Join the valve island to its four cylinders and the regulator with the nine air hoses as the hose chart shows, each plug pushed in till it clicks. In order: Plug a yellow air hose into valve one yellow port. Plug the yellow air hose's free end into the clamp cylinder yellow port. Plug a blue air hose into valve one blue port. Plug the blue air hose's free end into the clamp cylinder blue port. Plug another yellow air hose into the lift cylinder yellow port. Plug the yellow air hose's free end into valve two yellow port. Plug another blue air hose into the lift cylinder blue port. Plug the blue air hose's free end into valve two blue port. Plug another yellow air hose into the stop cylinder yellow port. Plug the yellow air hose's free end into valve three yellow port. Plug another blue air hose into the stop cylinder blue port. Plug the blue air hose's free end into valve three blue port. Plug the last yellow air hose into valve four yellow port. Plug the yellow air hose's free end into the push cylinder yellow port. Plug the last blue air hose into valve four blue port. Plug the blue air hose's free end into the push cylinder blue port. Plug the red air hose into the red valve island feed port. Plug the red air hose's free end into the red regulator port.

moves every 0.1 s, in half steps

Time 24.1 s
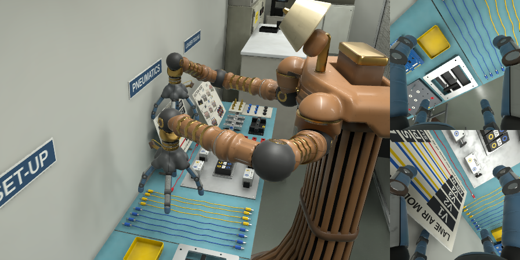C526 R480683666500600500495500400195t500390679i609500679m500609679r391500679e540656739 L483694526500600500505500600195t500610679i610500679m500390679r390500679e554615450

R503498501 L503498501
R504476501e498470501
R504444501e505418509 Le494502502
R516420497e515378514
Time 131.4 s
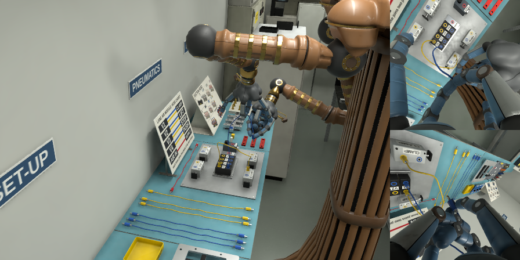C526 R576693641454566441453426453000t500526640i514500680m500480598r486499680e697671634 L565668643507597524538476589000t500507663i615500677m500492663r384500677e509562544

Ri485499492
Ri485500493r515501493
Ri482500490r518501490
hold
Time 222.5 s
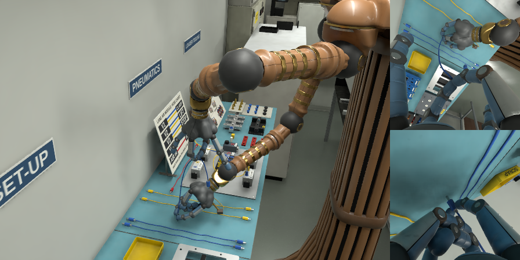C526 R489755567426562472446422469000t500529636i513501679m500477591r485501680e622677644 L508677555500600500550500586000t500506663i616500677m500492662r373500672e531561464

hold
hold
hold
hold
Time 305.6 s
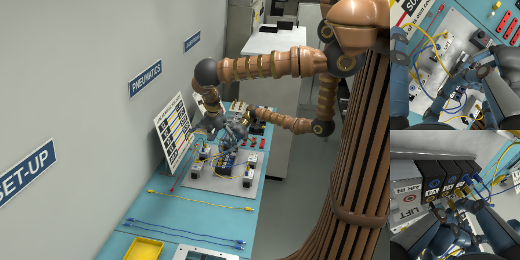C526 R546739679442561447456421458000t500529636i512500680m500476590r485500680e660681642 L532718680511592538541461583000t500507664i628500672m500493663r384500677e517595566

R503504498 L502504496
R501504497 L502504496
R501504497 L501506497
R502506499 L501506497
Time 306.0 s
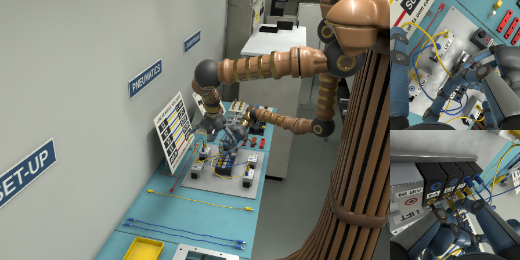C526 R546740679442561446456421458000t500529636i512500680m500476591r485500680e659681642 L532719680511592538541461583000t500507664i628500672m500493663r384500677e517596566

R502506499 L502506496
R502508499 L502508496
R502510499 L501510497
R503514498 L502510499
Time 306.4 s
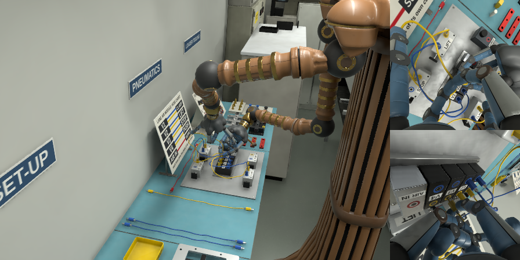C526 R546741679441560446457420458000t500529636i512504679m500476590r485504680e659681643 L532721680511592538541461583000t500507664i628500672m500493663r384500677e518598567

R503518498 L502508499
R502520496
R501516497
R502512496 L502498496
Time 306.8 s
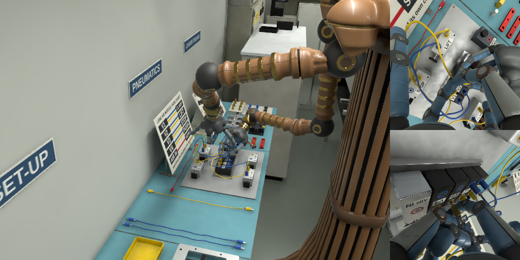C526 R546744679441560446457420458000t500529636i512505679m500476590r485504680e659681643 L532722680511592538541461583000t500507664i628500672m500493663r384500677e518599567

R503512498
hold
R502508496
hold
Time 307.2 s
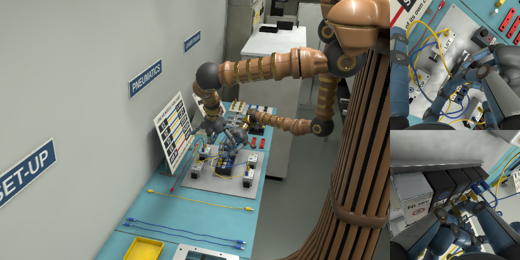C526 R546745680441560446457420458000t500529636i512507679m500476590r485506680e658681643 L532722680511592538541461583000t500507664i628500672m500493663r384500677e518599567

hold
hold
hold
Ri505499500r495499500
Ri508500501r492500501
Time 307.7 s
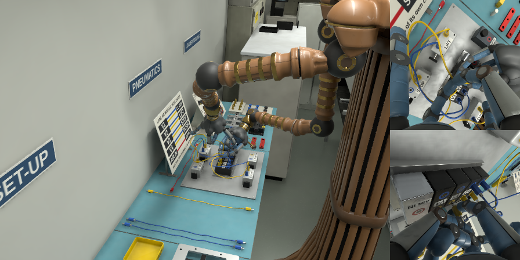C526 R546745680441560446457420458000t500529636i513507679m500476590r485505680e658681643 L532722680511592538541461583000t500507664i628500672m500493663r384500677e518599567

Ri508500501r492500501
Ri508500500r492500500
Ri508497500r492497500
Ri508495500r492496500
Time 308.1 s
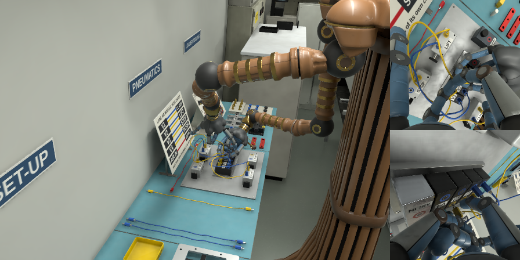C526 R546746679441561446456421458000t500529636i523506679m500476590r475504680e659682643 L532722680511592538541461583000t500507664i628500672m500493663r384500677e518599567

Ri507495500r495496499
hold
hold
Ri501499500
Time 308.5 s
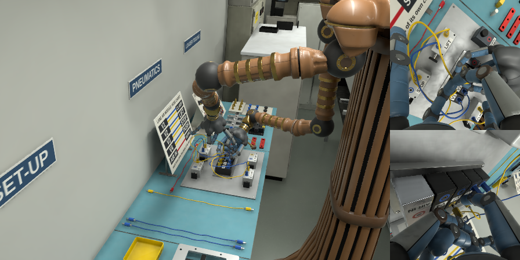C526 R546746679441561446456421458000t500529636i529501679m500476590r470501679e659681643 L532722680511592538541461583000t500507664i628500672m500493663r384500677e518599567

hold
hold
hold
hold
R506490501502500499500 L504492500
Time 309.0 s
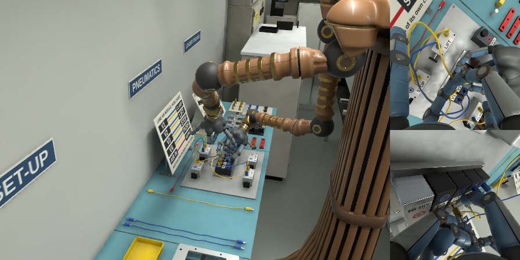C526 R546746679441561446456421458000t500529636i529500679m500476591r470501679e659681643 L532722680511592538541461583000t500507664i628500672m500493663r384500677e518599567

R509480506 L506486501
R512472509502500496500 L506480501
R514466510502500496500 L508476502
R515462512502500496500 L507474503
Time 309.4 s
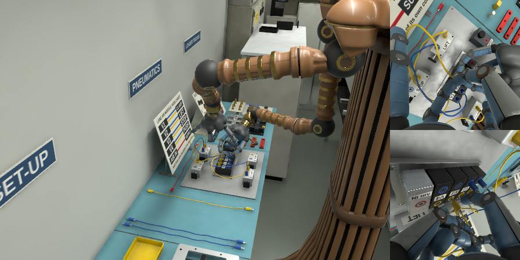C526 R548741682443563448454422457000t500529636i529500679m500476590r470501679e660681643 L533719681511592538541461583000t500507664i628500672m500493663r384500677e517596567

R516462514502500496500 L507474503
R516464514504500495500 L508474502
R512468511 L508476502
R510474508501498497500 L506482501
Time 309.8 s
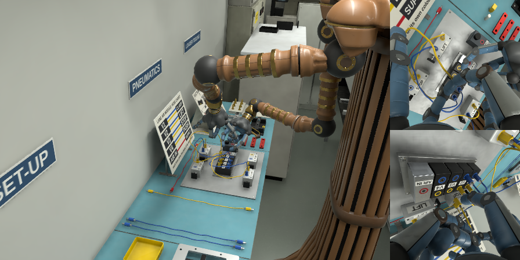C526 R551733685444566449452425455000t500529636i530500679m500476590r470501679e660681642 L534714682511592538541461583000t500507664i628500672m500493663r384500677e517593567

R508482505 L506486501
R506490501502500499500
hold
hold
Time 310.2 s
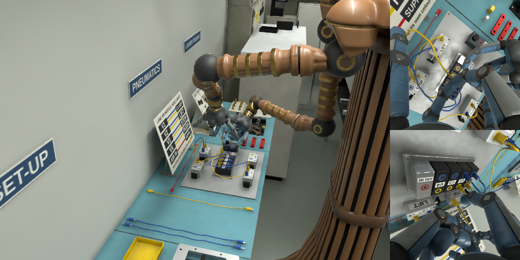C526 R552731686445567450451426454000t500529636i529500679m500476590r470501679e660681642 L535712682511592538541461583000t500507664i628500672m500493663r384500677e516592568

hold
R501498497
hold
R501498497
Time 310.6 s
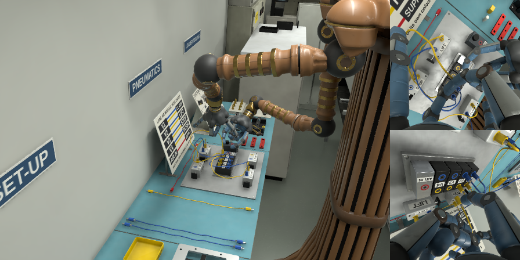C526 R552731686445567450451426454000t500529636i529500679m500476590r470501679e660681643 L535712682511592538541461583000t500507664i628500672m500493663r384500677e516592568

R500498496
hold
R501498497
hold
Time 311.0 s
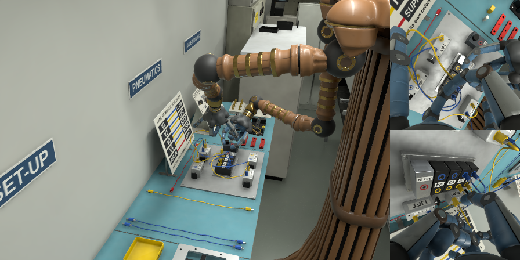C526 R552731686445567450451426454000t500529636i529500679m500476590r470501679e660681643 L535712682511592538541461583000t500507664i628500672m500493663r384500677e516592568

hold
hold
hold
hold
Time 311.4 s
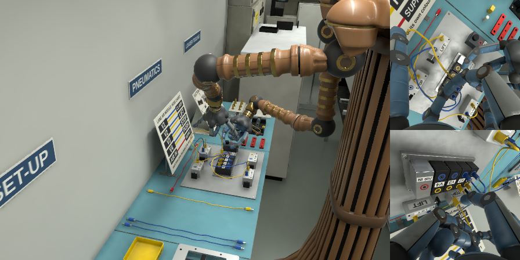C526 R552731686445567450451426454000t500529636i529500679m500476590r470501679e660681643 L535712682511592538541461583000t500507664i628500672m500493663r384500677e516592568

hold
hold
hold
hold
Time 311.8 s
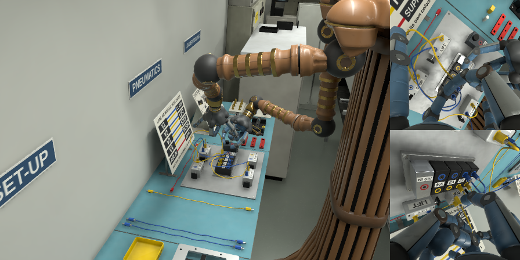C526 R552731686445567450451426454000t500529636i529500679m500476590r470501679e660681643 L535712682511592538541461583000t500507664i628500672m500493663r384500677e516592568

hold
hold
hold
hold
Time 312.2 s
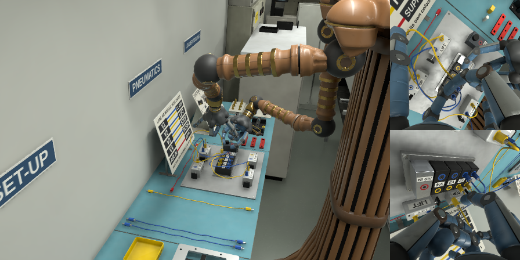C526 R552731686445567450451426454000t500529636i529500679m500476590r470501679e660681643 L535712682511592538541461583000t500507664i628500672m500493663r384500677e516592568

hold
hold
hold
hold
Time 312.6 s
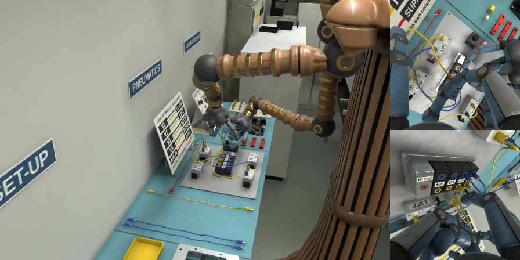C526 R552731686445567450451426454000t500529636i529500679m500476590r470501679e660681643 L535712682511592538541461583000t500507664i628500672m500493663r384500677e516592568

hold
hold
hold
hold
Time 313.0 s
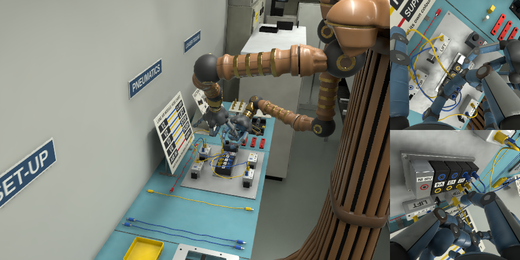C526 R552731686445567450451426454000t500529636i529500679m500476590r470501679e660681643 L535712682511592538541461583000t500507664i628500672m500493663r384500677e516592568

hold
hold
hold
hold
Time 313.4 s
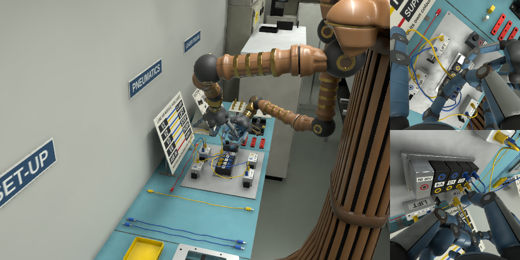C526 R552731686445567450451426454000t500529636i529500679m500476590r470501679e660681643 L535712682511592538541461583000t500507664i628500672m500493663r384500677e516592568

hold
hold
hold
hold
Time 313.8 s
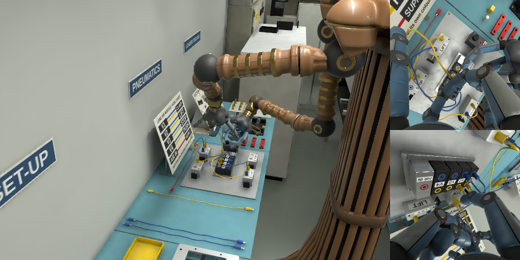C526 R552731686445567450451426454000t500529636i529500679m500476590r470501679e660681643 L535712682511592538541461583000t500507664i628500672m500493663r384500677e516592568

R489504490495500503500
R477510481490500506500
R471512476490500506500
R474512476492500505500
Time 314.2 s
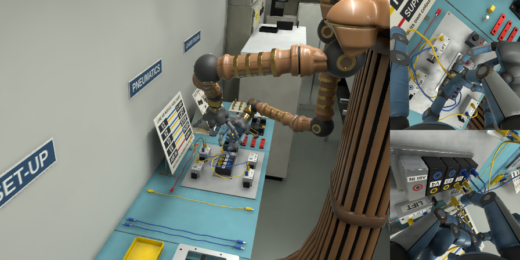C526 R548733683443562446454422459000t500529636i529500679m500476590r470501679e658682644 L535712682511592538541461583000t500507664i628500672m500493663r384500677e516592568

R478510476
R484510477
R491504485
hold
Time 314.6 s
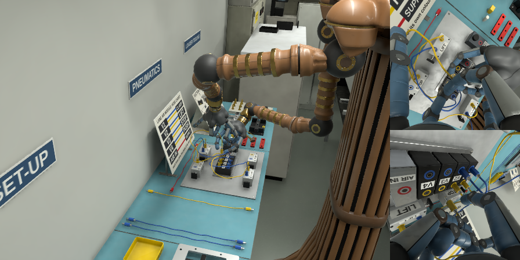C526 R543735679443560445455420460000t500529636i529500679m500476590r470501679e658682644 L535712682511592538541461583000t500507664i628500672m500493663r384500677e516592568

hold
hold
hold
hold
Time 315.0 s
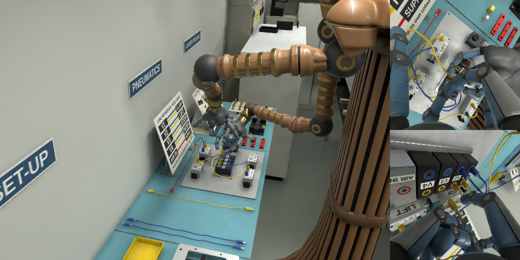C526 R543735679442560445455420460000t500529636i529500679m500476590r470501679e658682644 L535712682511592538541461583000t500507664i628500672m500493663r384500677e516592568

R501498497
hold
hold
hold
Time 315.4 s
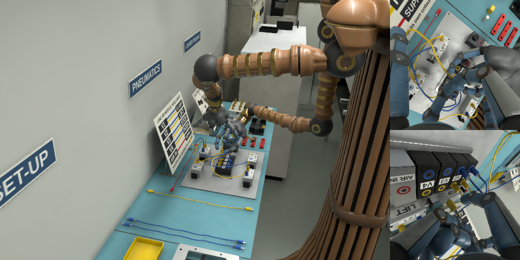C526 R543735679442560445455420460000t500529636i529500679m500476590r470501679e658682644 L535712682511592538541461583000t500507664i628500672m500493663r384500677e516592568

hold
hold
Ri493500500r508499500
Ri492500500
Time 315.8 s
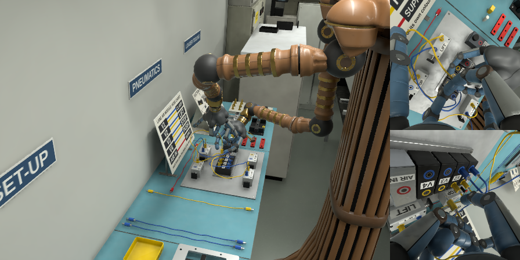C526 R543735679442560445455420460000t500529636i528500679m500476590r472500679e658682644 L535712682511592538541461583000t500507664i628500672m500493663r384500677e516592568

Ri492500500r508500500
Ri492500500r508500500
Ri491500499r508500499
Ri490500497r510500498
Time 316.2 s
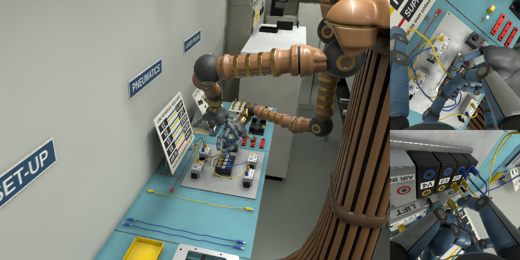C526 R543735679442560445455420460000t500529636i518500680m500476590r482500679e658682644 L535712682511592538541461583000t500507664i628500672m500493663r384500677e516592568

Ri488500495r511500496
Ri488500495r512500496
Rr513500495
Ri487499494r513500494
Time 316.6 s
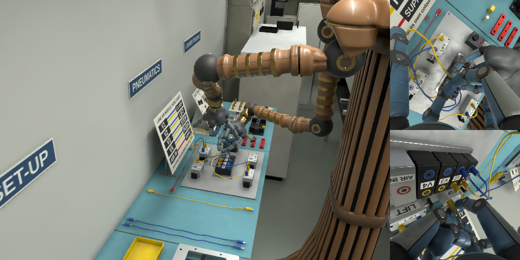C526 R543735679442560445455420460000t500529636i514500679m500476590r486500680e658682644 L535712682511592538541461583000t500507664i628500672m500493663r384500677e516592568

Ri486499493
hold
Ri507500501r492500501
Ri508500501
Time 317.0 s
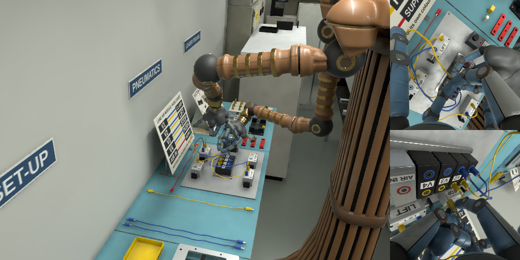C526 R543735679442560445455420460000t500529636i516500680m500476591r484500680e658682644 L535712682511592538541461583000t500507664i628500672m500493663r384500677e516592568

Ri508500501r492500501
Ri508500500r492500500
Ri508500500r492500500
Ri508500500r492500500
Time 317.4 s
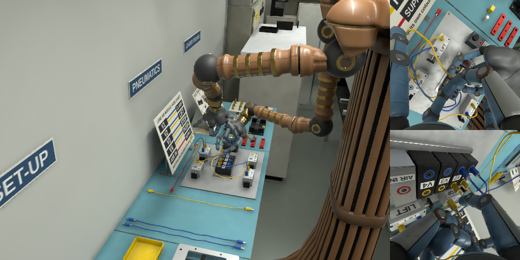C526 R543735679442560445455420460000t500529636i526500680m500476590r474500680e658682644 L535712682511592538541461583000t500507664i628500672m500493663r384500677e516592568

Ri505500499r495500499
hold
hold
hold
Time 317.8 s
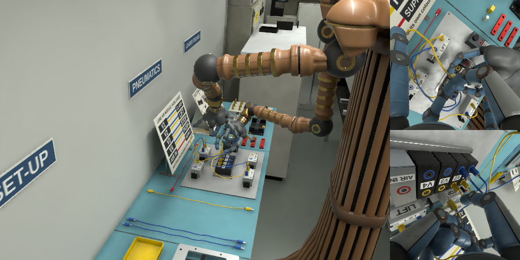C526 R543735679442560445455420460000t500529636i529500679m500476590r470500679e658682644 L535712682511592538541461583000t500507664i628500672m500493663r384500677e516592568

hold
hold
R515486509
R528476523
